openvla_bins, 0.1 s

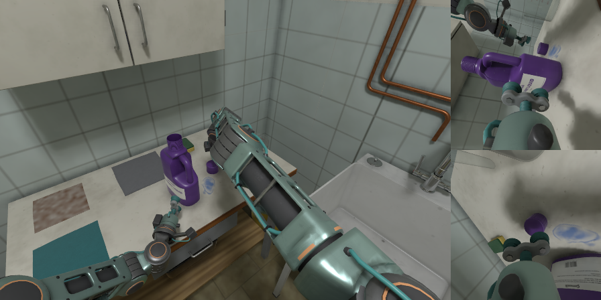R -50 15 973, -14 45 88, 28 87 -40, 40. L -170 186 768, 10 -57 81, -3 82 58, 40. Camera 712, 0 -79 -61

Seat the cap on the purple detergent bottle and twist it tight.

128 133 132 128 128 128 255 129 125 133 129 127 126 255
